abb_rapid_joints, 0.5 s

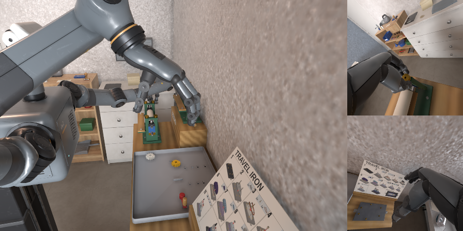R joints 38 121 11 120 110 -97 62, 414 -331 589, 0 0 -100, 91 -42 0, 96, tips 17 -13 122, 29 106 123, 6 107 125, -18 107 121. L joints 46 48 -3 39 3 -106 102, 519 686 197, 0 0 -100, 65 -76 0, 20, tips 17 -28 124, 25 -64 125, 6 -65 125, -13 -40 67. Torso joints 756. Base. Camera 340 -730 775, 20 88 -44, 98 -22 1
T_ROB_R: MoveAbsJ [38.3,121.3,10.9,119.8,110.3,-96.9,61.8], vmax, fine, tool0;
T_ROB_R: g_MoveTo 96.0;
T_ROB_R: Set_thumb [16.8,-12.7,121.9];
T_ROB_R: Set_index [29.1,106.0,123.5];
T_ROB_R: Set_middle [5.6,107.0,124.6];
T_ROB_R: Set_ring [-18.0,106.8,121.1];
T_ROB_L: MoveAbsJ [45.9,48.5,-2.5,39.5,2.9,-105.8,102.2], vmax, fine, tool0;
T_ROB_L: g_MoveTo 20.1;
T_ROB_L: Set_thumb [17.1,-28.0,123.8];
T_ROB_L: Set_index [25.1,-64.4,124.9];
T_ROB_L: Set_middle [5.6,-64.9,125.0];
T_ROB_L: Set_ring [-13.1,-40.0,66.6];
Set_torso [755.9];
Set_base [0.0,0.0,0.0];

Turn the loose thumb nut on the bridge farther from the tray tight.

T_ROB_R: MoveAbsJ [38.9,121.1,10.8,119.9,110.3,-97.3,61.9], vmax, fine, tool0;
T_ROB_L: MoveAbsJ [39.6,49.1,-0.3,48.9,3.4,-105.2,96.3], vmax, fine, tool0;
T_ROB_L: g_MoveTo 1.0;
T_ROB_L: Set_thumb [20.9,-60.2,110.8];
T_ROB_L: Set_index [23.9,-48.6,118.8];
T_ROB_L: Set_middle [5.6,-50.1,117.8];
T_ROB_L: Set_ring [-13.1,-40.0,63.6];
